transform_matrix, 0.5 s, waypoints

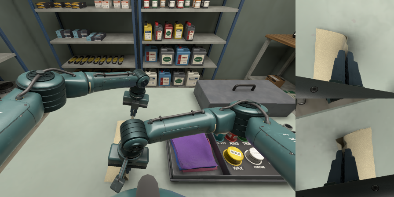R 291 75 81, 1 20 -98, 0 98 20, 3. L 553 73 79, 1 20 -98, -1 -98 -20, 2. Base. Head 0 40. Camera 114 0 545, 77 0 -64, 0 -100 0
right matrix: -1.000 0.003 0.006 0.291 0.004 0.979 0.202 0.075 -0.005 0.202 -0.979 0.081; gripper: 0.003
left matrix: 1.000 -0.008 0.012 0.553 -0.010 -0.979 0.203 0.073 0.010 -0.203 -0.979 0.079; gripper: 0.002
base: 0.000 0.000 0.000
head: 0.000 0.697

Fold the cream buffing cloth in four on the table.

right matrix: -1.000 0.002 0.006 0.292 0.004 0.975 0.221 0.032 -0.005 0.221 -0.975 0.041; gripper: 0.004
left matrix: 1.000 -0.012 0.015 0.553 -0.015 -0.975 0.222 0.031 0.012 -0.222 -0.975 0.041; gripper: 0.003
head: 0.000 0.698
